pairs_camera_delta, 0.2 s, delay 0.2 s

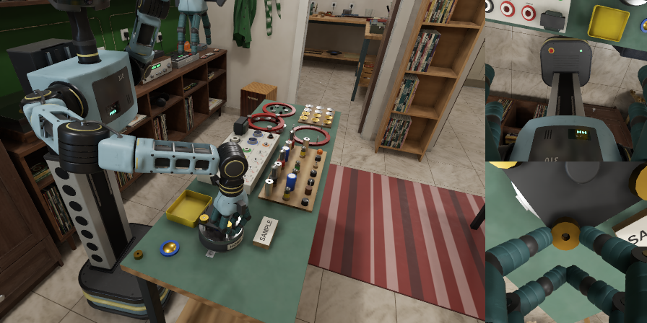R -32 180 763, -3 83 56, 81 -31 50, 18, tips 18 -17 130, 19 17 131, -19 5 127, -19 -5 127. L -134 -337 800, -3 83 56, -19 55 -82, 112, tips 19 66 131, 19 -66 131, -19 -66 131, -19 66 131. Base. Camera 680, 3 -83 -56

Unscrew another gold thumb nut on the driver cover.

R: position x=+6 y=-4 z=+7 rotation rx=+0.4 ry=-25.7 rz=-17.0 grip=-15 thumb thumb_x=+1 thumb_y=+12 thumb_z=-5 index index_x=+0 index_y=-19 index_z=-9 middle middle_x=+0 middle_y=-8 middle_z=-4 ring ring_x=+0 ring_y=+8 ring_z=-4 | L: position x=+0 y=+0 z=+0 rotation rx=+0.0 ry=+0.0 rz=-0.1 | base forward=+0 left=+0 turn_left=+0.0
